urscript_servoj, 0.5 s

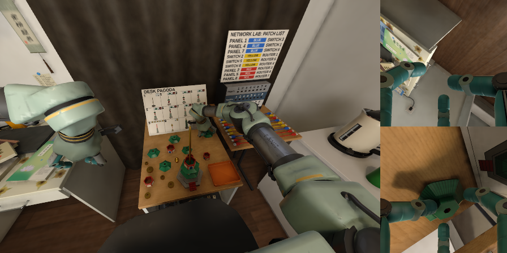R joints 85 16 -120 48 -121 79 -100, 684 -282 22, 20 -38 -91, 42 -80 42, 48, tips 0 -18 133, 34 20 147, -34 20 147. L joints 120 36 -104 132 -132 131 -77, 405 236 289, 26 43 -87, -44 -75 -50, 41, tips 0 14 133, 31 -18 147, -31 -17 147. Torso joints 331. Base. Camera 109 -20 614, 73 -18 -66, -24 -97 0
servoj([1.4906, 0.2781, -2.0941, 0.8378, -2.1187, 1.3835, -1.7430]) # right
rq_move(168) # right
set_thumb([0.000, -0.018, 0.133]) # right
set_index([0.034, 0.020, 0.147]) # right
set_middle([-0.034, 0.020, 0.147]) # right
servoj([2.0925, 0.6328, -1.8117, 2.3075, -2.2967, 2.2795, -1.3503]) # left
rq_move(182) # left
set_thumb([0.000, 0.014, 0.133]) # left
set_index([0.031, -0.018, 0.147]) # left
set_middle([-0.031, -0.017, 0.147]) # left
set_torso([0.331])
set_base([0.000, 0.000, 0.0000])

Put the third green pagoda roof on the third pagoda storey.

servoj([1.4870, 0.2758, -2.0935, 0.8305, -2.1178, 1.3811, -1.7457]) # right
rq_move(188) # right
set_thumb([0.000, -0.018, 0.134]) # right
set_index([0.026, 0.015, 0.148]) # right
set_middle([-0.026, 0.015, 0.148]) # right
servoj([2.0923, 0.6325, -1.8123, 2.3062, -2.2970, 2.2790, -1.3512]) # left
set_index([0.031, -0.017, 0.146]) # left
set_middle([-0.031, -0.018, 0.147]) # left
